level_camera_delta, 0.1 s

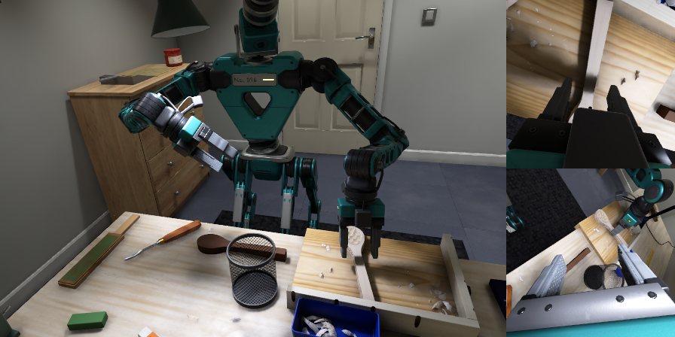R -101 352 723, 75 66 -6, 52 -63 -58, 82. L 205 542 582, -3 97 -25, -99 0 11, 58. Camera 608, -4 47 88, 100 8 0

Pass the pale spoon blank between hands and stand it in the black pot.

R500500500 L500507498499499500500
